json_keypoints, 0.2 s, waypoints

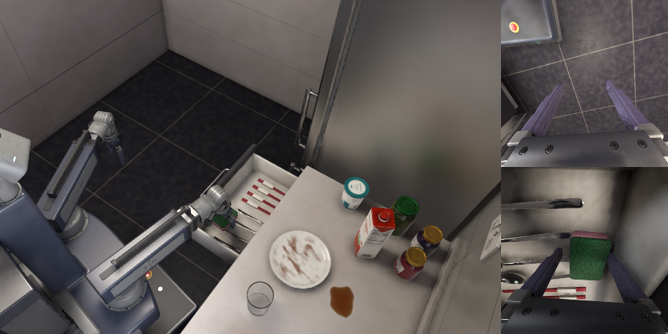R 509 -169 27, 19 5 -98, -9 100 3, 80. L 396 404 22, 0 0 -100, 0 100 0, 80. Camera -44 -745 1422, 47 39 -79, 68 -73 5
{"right": {"points": [486.7, -175.2, 144.3, 513.8, -219.3, 25.0, 505.2, -119.7, 28.3]}, "left": {"points": [395.8, 403.6, 141.9, 395.7, 453.7, 21.9, 395.8, 353.7, 21.8]}}

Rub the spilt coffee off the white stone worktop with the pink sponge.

{"right": {"points": [489.8, -172.4, 143.9, 514.7, -200.9, 26.1, 510.1, -141.1, 26.0]}, "left": {"points": [395.9, 403.5, 141.7, 395.8, 453.6, 21.8, 395.9, 353.6, 21.7]}}
